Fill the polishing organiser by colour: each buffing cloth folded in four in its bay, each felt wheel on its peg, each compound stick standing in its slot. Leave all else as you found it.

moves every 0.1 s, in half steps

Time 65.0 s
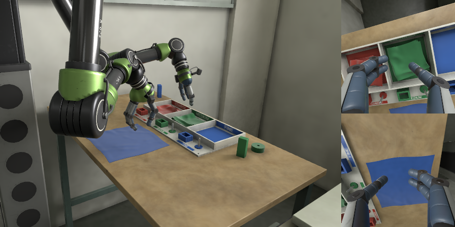C521 R478597488498600499418498443044t500469645i512530646m488530647e454552393 L525596561527594521526514405044t500531645i512470646m488470646e428550532

L511500485555576464500
L509498475554576467500
L505492470552576469500
L502490465551576474500
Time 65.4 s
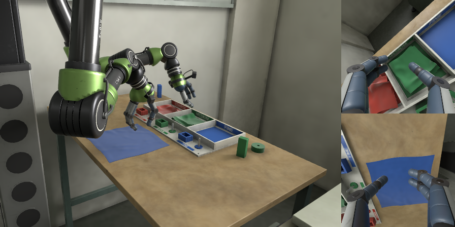C521 R478597488498600499418498443044t500469645i512530646m488530647e454552393 L527595558556577530489542410044t500532645i512470646m488470646e419554527

L499488461552574476500
L493488454550574478500
L488488449549572480500
L483488444547572483500
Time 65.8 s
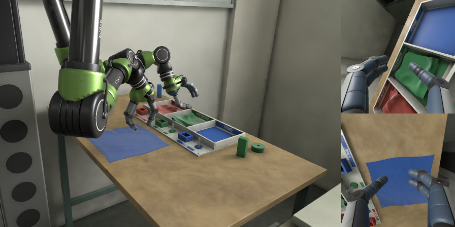C521 R478597488498600499418498443044t500469645i512530646m488530647e454552393 L527593550577561521463569438044t500531645i512470646m488470646e410557522

L480488443546570485500
L474490440546570487500
L470492441547568489500
L463494439545568489500
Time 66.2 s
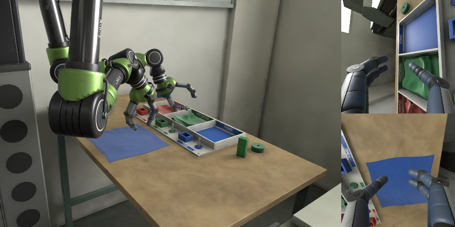C521 R478597488498600499418498443044t500469645i512530646m488530647e454552393 L523591539586551502451584477044t500531645i512470646m488470646e402558519

L459496440543566492500
L453498441544566494500
L449500442544566494500
L445502443546568493500
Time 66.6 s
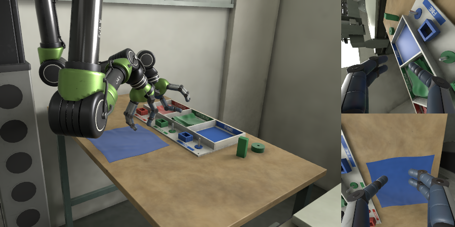C521 R478597488498600499418498443044t500469645i512530646m488530647e454552394 L515591529585550481454587519044t500531645i512470646m488470646e394559517

L440506446546568495500
L435508450547568497500
L429510453547568499500
L424512458548570501500
